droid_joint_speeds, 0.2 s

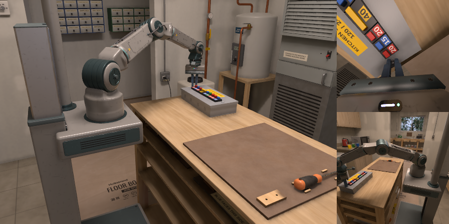R joints -40 64 -25 54 25 65 140, 660 334 78, 0 1 -100, -84 54 0, 10. Torso joints 530. Base. Camera -120 -970 521, 39 84 -38, 91 -42 0

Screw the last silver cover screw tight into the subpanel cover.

[-0.12, 0.05, -0.31, 0.02, 0.33, 0.04, 1.71, 1.00, 0.000, 0.000, 0.000, 0.00]
